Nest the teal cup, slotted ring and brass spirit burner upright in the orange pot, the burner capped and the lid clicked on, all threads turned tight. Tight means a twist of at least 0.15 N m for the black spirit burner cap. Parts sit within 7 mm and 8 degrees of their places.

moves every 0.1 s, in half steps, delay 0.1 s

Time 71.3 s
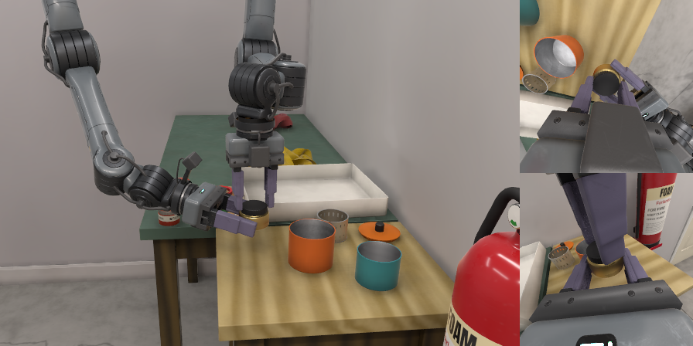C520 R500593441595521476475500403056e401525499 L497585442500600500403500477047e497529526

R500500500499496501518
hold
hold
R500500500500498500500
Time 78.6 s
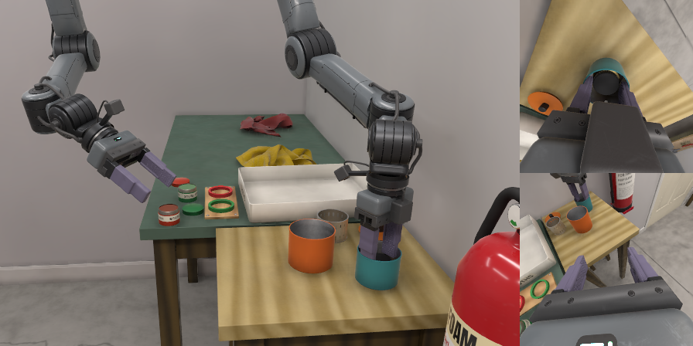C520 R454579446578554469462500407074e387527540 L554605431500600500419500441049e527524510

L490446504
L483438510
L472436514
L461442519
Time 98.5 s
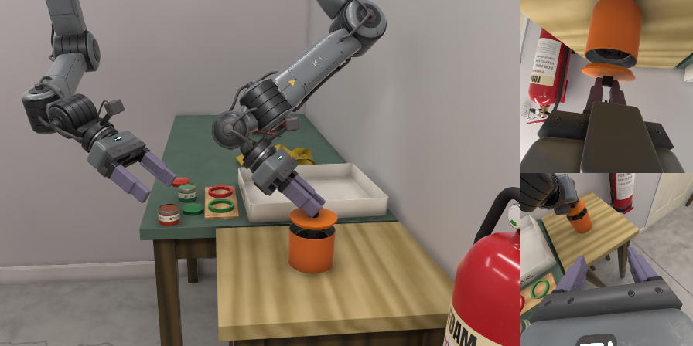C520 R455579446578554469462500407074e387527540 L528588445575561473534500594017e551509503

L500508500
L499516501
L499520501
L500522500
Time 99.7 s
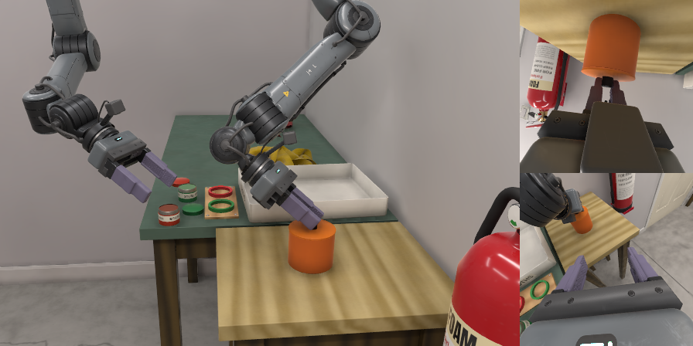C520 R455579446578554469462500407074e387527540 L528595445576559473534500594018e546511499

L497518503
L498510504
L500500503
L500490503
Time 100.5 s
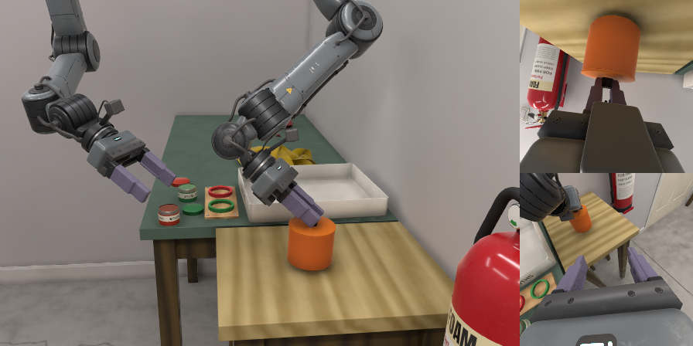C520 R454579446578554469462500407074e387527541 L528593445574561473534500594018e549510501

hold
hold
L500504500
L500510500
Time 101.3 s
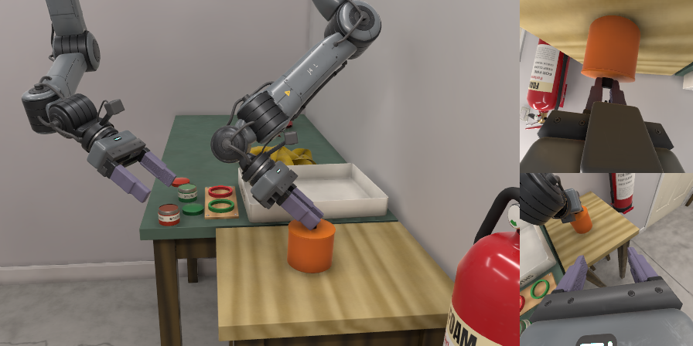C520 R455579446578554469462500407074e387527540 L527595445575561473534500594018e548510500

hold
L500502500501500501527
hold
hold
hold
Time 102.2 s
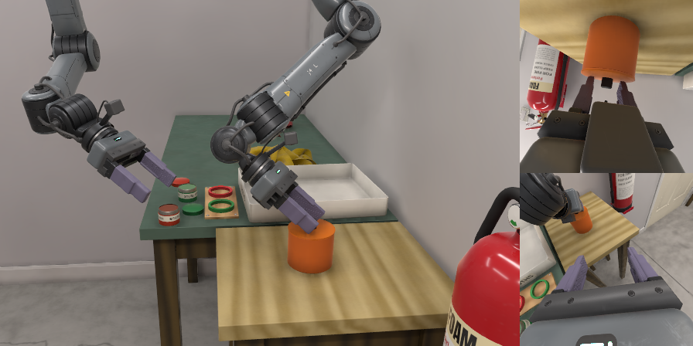C520 R454579446578554469462500407074e387527540 L527595445575561473534500594045e547511500

hold
hold
Le507492496
hold
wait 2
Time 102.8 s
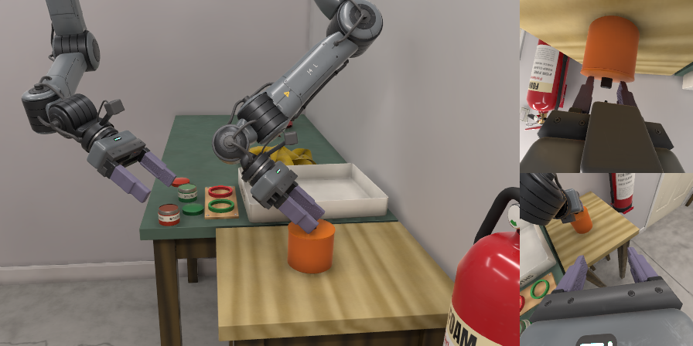C520 R455579446578554469462500407074e387527540 L527595445575561473534500594045e548509500

L496496501
L490490504
L478476509e504496496
L465464512e504496496
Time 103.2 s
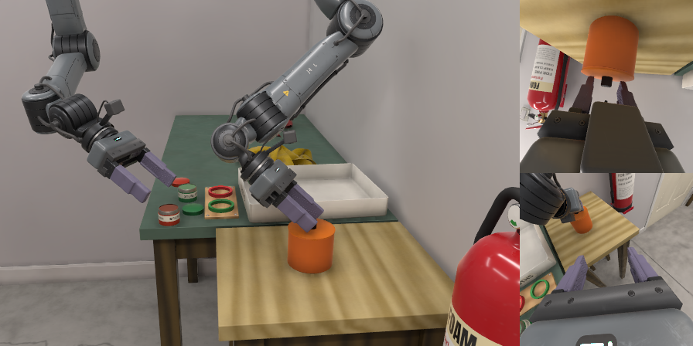C520 R454579446578554469462500407074e387527540 L526594445575561473534500594045e549510500

L460458515e499500499
L457456515e497502500
L465462512499500499500e496502498
L477474510
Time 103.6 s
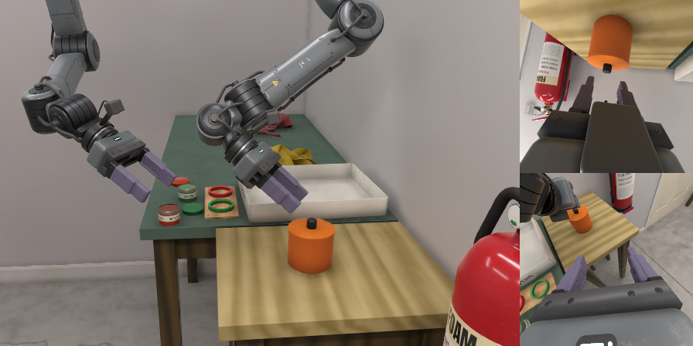C520 R454579446578554469462500407074e387527540 L518585449574561473534500594045e549509499

L488486505
L496496501500500500500
hold
hold
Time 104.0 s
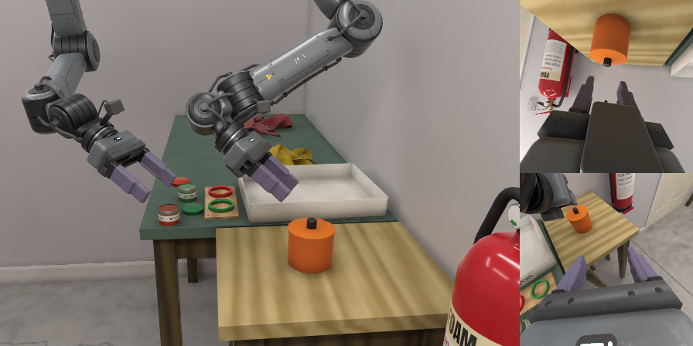C520 R454579446578554469462500407074e387527540 L515581450575561473534500594045e548510499

hold
hold
hold
hold
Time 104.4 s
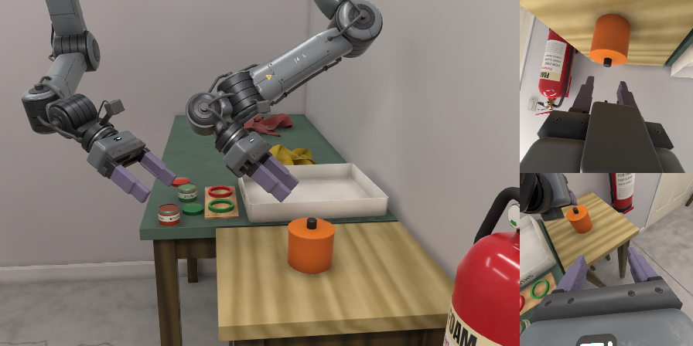C520 R454579446578554469462500407074e387527540 L515582450575561473534500594045e548510499

hold
hold
hold
hold
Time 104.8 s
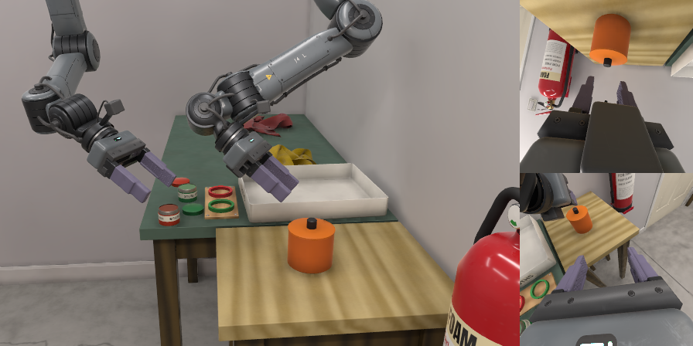C520 R454579446578554469462500407074e387527540 L515582450575561473534500594045e548510499

done
